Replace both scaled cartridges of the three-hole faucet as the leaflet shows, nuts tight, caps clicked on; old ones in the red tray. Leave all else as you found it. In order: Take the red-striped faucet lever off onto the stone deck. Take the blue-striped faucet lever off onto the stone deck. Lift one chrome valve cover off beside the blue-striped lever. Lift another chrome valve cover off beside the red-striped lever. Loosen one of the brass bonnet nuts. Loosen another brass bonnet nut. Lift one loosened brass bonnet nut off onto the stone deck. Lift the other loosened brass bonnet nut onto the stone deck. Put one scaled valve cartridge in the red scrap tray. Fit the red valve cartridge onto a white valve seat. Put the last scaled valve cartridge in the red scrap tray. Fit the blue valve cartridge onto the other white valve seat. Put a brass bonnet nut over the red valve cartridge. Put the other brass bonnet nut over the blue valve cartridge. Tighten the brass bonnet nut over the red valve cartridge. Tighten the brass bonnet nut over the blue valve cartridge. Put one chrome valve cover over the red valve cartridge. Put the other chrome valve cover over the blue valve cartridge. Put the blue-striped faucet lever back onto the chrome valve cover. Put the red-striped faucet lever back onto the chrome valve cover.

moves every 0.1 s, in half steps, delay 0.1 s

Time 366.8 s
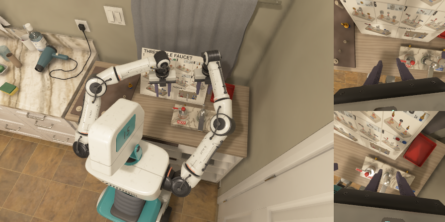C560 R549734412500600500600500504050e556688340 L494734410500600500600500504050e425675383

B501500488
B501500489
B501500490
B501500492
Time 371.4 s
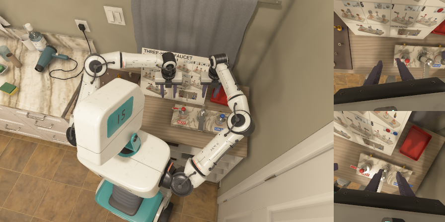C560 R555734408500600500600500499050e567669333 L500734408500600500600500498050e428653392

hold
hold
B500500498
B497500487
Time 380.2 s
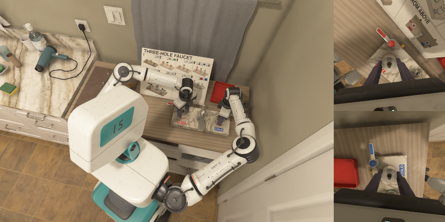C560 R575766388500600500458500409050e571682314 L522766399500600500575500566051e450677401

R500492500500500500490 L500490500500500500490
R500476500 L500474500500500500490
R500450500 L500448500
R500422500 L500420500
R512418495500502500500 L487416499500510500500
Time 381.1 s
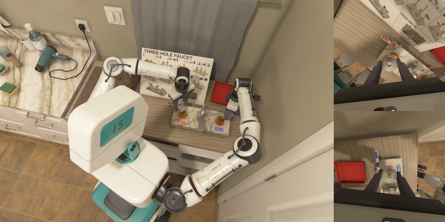C560 R584748384499600500453500412050e571677310 L512747399501600501589499545051e435668405

R587548471499516497500e526544487 L402544503499568502500e414512534
R568560476499514497500e523548492 L419556501499558502500e435524530
R540582486e515544497 L450578499499536502500e470536525
R521586496501502498500e511538501 L477586501499516502500e499536518
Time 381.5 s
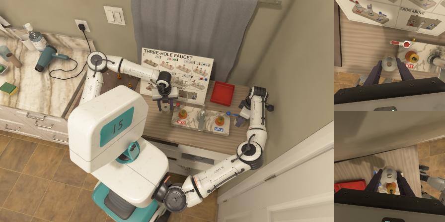C560 R600760379500600500443500418050e576687309 L493759400501600500600499501051e421673412

R507574499e508532502 L491578500499506502500
R500550500e504522500 L498556499
R498532499500500500500e501512503 L500536500
R500518500e500508504 L500518500
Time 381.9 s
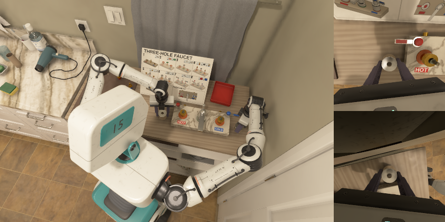C560 R602774378500600500443500418050e577692309 L491774400500600500600500496051e423679414

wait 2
L500500500
hold
R498502499500500500510 L500500500500500500510
R498502499500500500508 L500500500500500500508
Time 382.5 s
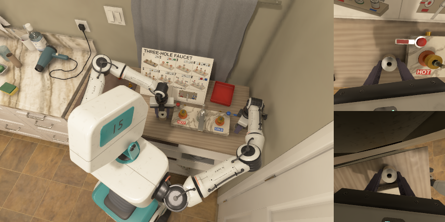C560 R602776379500600500443500418050e577692309 L491775400500600500600500497051e423679414

hold
hold
hold
hold
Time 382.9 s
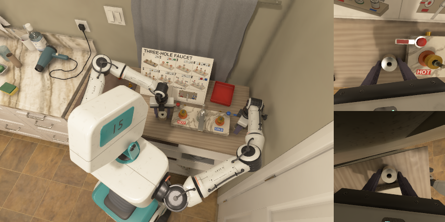C560 R602776378500600500443500418058e577693309 L491776400500600500600500497059e423679414

R502490501500502500500 L500494500500502500500
R502474501500504500500 L500482500500508500500
R497450501500510500500 L500462500500518500500
R490426501500516500500 L500438500500530500500
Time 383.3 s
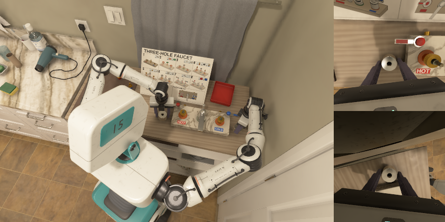C560 R602772378500600500441500419058e577690309 L491773400500600500600500492059e422678414

R472418509500524500500 L518428501500544500500
R441432520500530500500e484456507 L547434499500558500500
R418448527499532502500e480458512 L572446499500568500500
R410454530499534502500e477462517 L583456499500572500500
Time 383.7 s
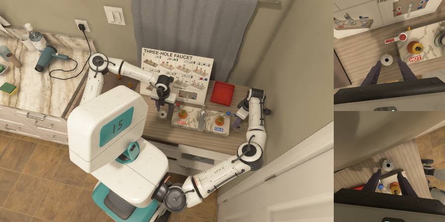C560 R593756382500600500427500432058e574681309 L498758400500600500590500456059e427675412

R418478527500532500500e479472518 L588464499500572500500
R433516522500530500500 L590466500500572500500
R454546516499524502500 L576492499501566498500
R482558508499514502500 L549538498503552499500
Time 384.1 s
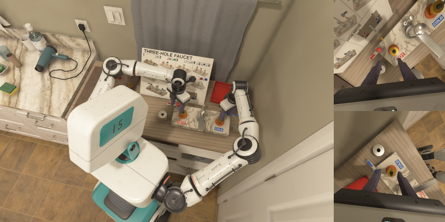C560 R576755387501600500413500451058e570678313 L517750399499600499554499416059e444679406

R496552503 L523564499501536498500
R501538498 L508560502501522498500
R501522498502500501500 L501544503501510498500e503514504
R500508500 L500532500
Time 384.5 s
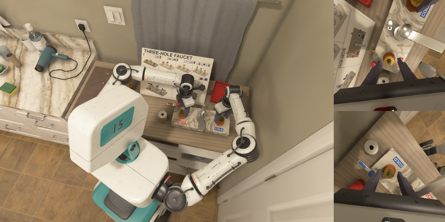C560 R575765387500600499411500455058e571682314 L522762399499600500532500405059e448686406

L501518498
hold
hold
hold
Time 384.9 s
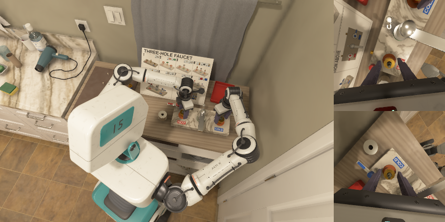C560 R575766387500600500411500455058e572682314 L522765399500600500531500405059e448686407

hold
R500500500500500500460 L500500500500500500460
R500500500500500500460 L500500500500500500460
R500500500500500500460 L500500500500500500460
R500500500500500500460
R500500500500500500490
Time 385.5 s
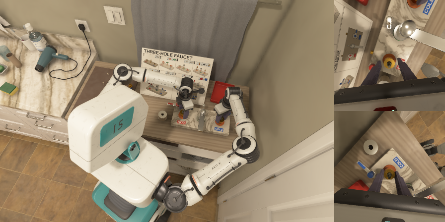C560 R575766387500600500411500455038e572682314 L522765399500600500531500405040e448686407

R500500500500500500490 L500500500500500500460
R500500500500492500490 L500500500500492500500
R500500500500454500500e500500500 L500500500500454500500
R500500500500414500500 L500500500500414500500
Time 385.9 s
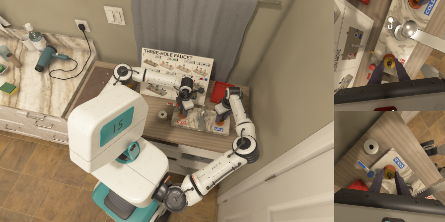C560 R575766387500600500418500442038e572683314 L522765399500600500545500411038e448686406

R500500500500396500500 L500500500500396500500
R500500500500392500500e506512494 L500500500500392500500
R500500500500390500500 L500500500500392500500
R498500499501392498500 L500500500500392500500e504478489
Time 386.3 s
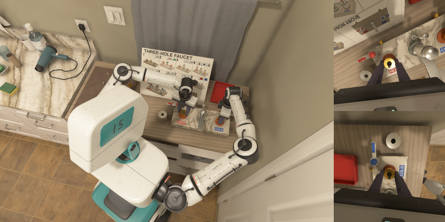C560 R575765388500600500486500401038e573686313 L522765399500600500596500471038e448683405

R498500499501392498500 L500500500500392500500
R498500499500392500500e504508497 L500500500500392500500
R498500499500392500500 L500500500500390500500
R498500499500392500500e504508497 L500500500500390500500
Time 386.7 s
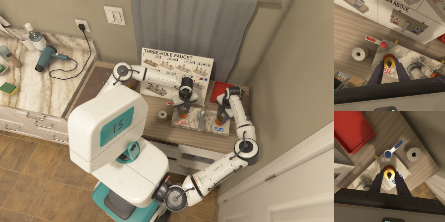C560 R575765388500600500563500422038e574688313 L522765399500600500586500551038e449679403

R499500497500390500500 L500500500500392500500
R499500497500390500500e504508497 L500500500500392500500
R499500497500392500500 L500500500500392500500e511476481
R499500497498392499500 L500500500500392500500
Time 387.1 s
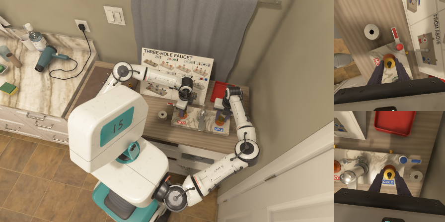C560 R575765388500600501600500494038e575690312 L522765399500600500521500598038e450674400

R499500497498392499500 L500500500500392500500
R499500497498392499500e501506498 L500500500500392500500
R501500498500392500500 L500500500500392500500e505492491
R501500498501392498500 L500500500500392500500e502502501
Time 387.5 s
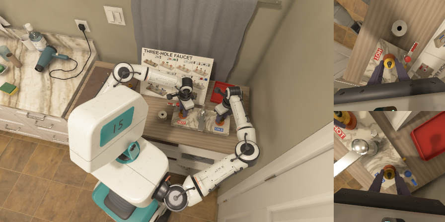C560 R575765388499600500572500570038e575692313 L522765399500600500442500581038e451670396

R501500498501392498500 L500500500500392500500
R501500498501392498500 L500500500500392500500e503502499
R501500498501392498500 L500500500500392500500e501504503
R501500498501392498500 L500500500500392500500e502502501
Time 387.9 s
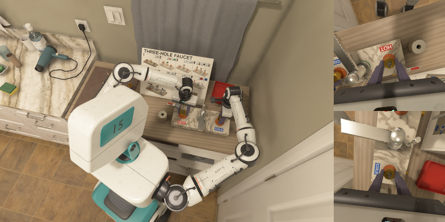C560 R575765388500600500498500600038e575694313 L522765399500600500401500513038e452670396

R501500498501392498500 L500500500500392500500e502502501
R501500498500392500500 L500500500500390500500e501500498
R501500498500390500500 L500500500500390500500e502502501
R501500498500398500500 L500500500500400500500
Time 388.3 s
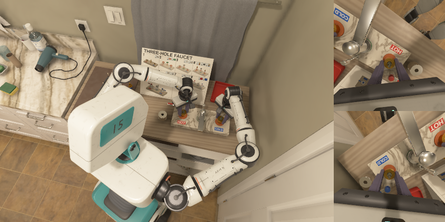C560 R575765388500600500424500566038e576695312 L522765399500600500424500435038e452671396

R501500498500438500500 L500500500500438500500
L500500500500478500500
R501500498500498500500
hold
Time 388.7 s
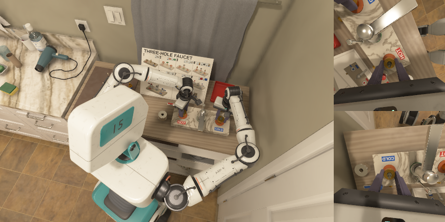C560 R575765388500600500409500542038e576696312 L522765399500600500445500417038e452669395

R501500498500500500510 L500500500500500500510
hold
hold
hold
hold
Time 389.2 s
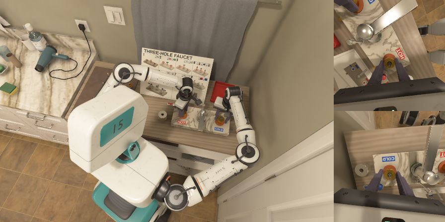C560 R575765387500600500409500542048e576696312 L522765399500600500445500417048e452669395

R499500502
R499500502500508500500 L500500500500508500500
R500500500500546500500e498490499 L500500500500546500500
R500500500500586500500 L500500500500584500500
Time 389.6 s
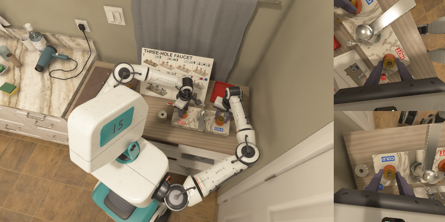C560 R575765387500600500417500555048e576695312 L522765399500600500433500426048e452670396

R499500502500604500500 L500500500500602500500
R499500502500606500500e498494499 L500500500500606500500
R500500500500606500500 L500500500500606500500
R500500500500606500500e498490499 L500500500500604500500
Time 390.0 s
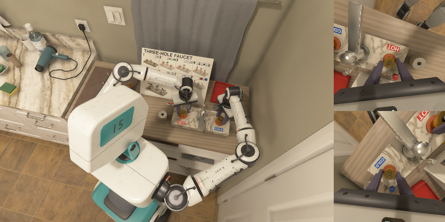C560 R575765388500600500482500598048e576694312 L522765399500600500400500496048e450675400

R500500500500608500500 L500500500500604500500
R500498500500608500500 L502500501500606500500
R498500499500606500500e498492499 L500502500500606500500
R500500500500606500500 L500500500500604500500
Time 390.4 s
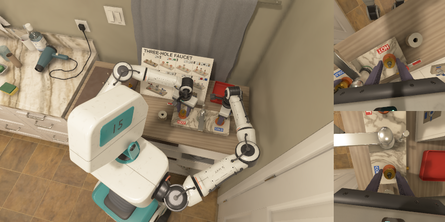C560 R575765387500600500559500580048e575692312 L522765399500600500428500569048e449680403

R500500500500606500500e497492501 L500500500500604500500
R500500500500606500500 L500500500500606500500
R500500500500608500500e497492501 L500502500500606500500
R500500500499608502500 L500500500500606500500
